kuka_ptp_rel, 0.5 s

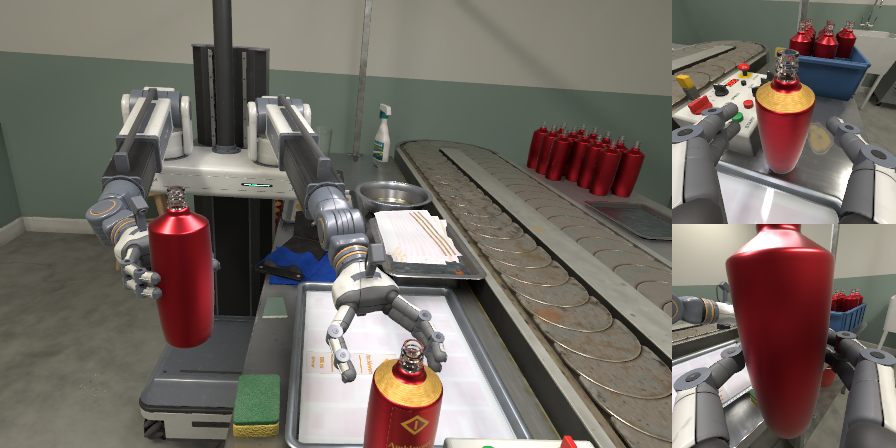R joints -10 79 149 106 -37 -20, 772 103 210, 70 72 0, 72 -70 1, 72, tips 0 -44 145, 12 45 147, -12 45 146. L joints 14 84 230 -3 -12 92, 903 388 174, 92 24 -31, 25 -97 -1, 98, tips 0 57 146, 12 -58 147, -12 -58 147. Torso joints 552. Camera 1325 284 529, -92 5 -38, 3 100 7

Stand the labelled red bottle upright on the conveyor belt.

R: GRIP(56.8)
L: PTP_REL {A1 0.13, A2 -0.81, A3 38.7, A4 2.91, A5 1.20, A6 -3.09}
L: GRIP(82.6)
L: SET_thumb({thumb_x 0.0, thumb_y -5.5, thumb_z 0.0})
L: SET_index({index_x 0.0, index_y 4.9, index_z 0.1})
L: SET_middle({middle_x 0.0, middle_y 4.7, middle_z -0.1})
